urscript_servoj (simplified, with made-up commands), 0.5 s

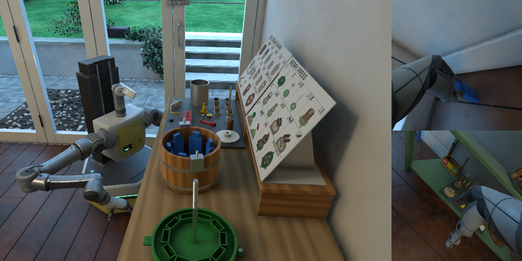R joints -10 89 11 131 97 -56 -11, 460 -407 351, 0 0 -100, 68 73 0, 104, tips 9 -10 133, 25 112 135, 6 113 135, -11 113 131. L joints 7 51 2 78 19 -70 59, 523 752 138, 0 0 -100, -47 -88 0, 11, tips 15 -30 134, 17 -68 136, 7 -48 70, -11 -45 62. Torso joints 68. Base. Camera 1353 -1054 1463, -49 72 -50, 82 57 2
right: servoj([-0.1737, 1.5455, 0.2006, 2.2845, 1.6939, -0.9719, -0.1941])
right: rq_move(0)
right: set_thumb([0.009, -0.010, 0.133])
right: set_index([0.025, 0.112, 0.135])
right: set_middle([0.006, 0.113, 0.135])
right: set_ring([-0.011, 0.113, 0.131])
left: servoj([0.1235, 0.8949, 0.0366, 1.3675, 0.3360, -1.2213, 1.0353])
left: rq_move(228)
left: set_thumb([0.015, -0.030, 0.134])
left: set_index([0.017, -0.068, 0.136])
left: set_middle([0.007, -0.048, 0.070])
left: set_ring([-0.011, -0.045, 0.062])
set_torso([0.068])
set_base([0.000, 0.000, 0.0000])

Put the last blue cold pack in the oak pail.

right: servoj([-0.1735, 1.5441, 0.1966, 2.2845, 1.6907, -0.9698, -0.1946])
right: set_middle([0.007, 0.113, 0.135])
left: servoj([0.1322, 0.9667, 0.0846, 1.5672, 0.3973, -1.4402, 1.0546])
left: rq_move(255)
left: set_thumb([0.016, -0.043, 0.131])
left: set_index([0.018, -0.056, 0.133])
left: set_middle([0.007, -0.048, 0.068])
left: set_ring([-0.011, -0.045, 0.061])
set_torso([0.069])
set_base([0.000, 0.000, -0.0001])
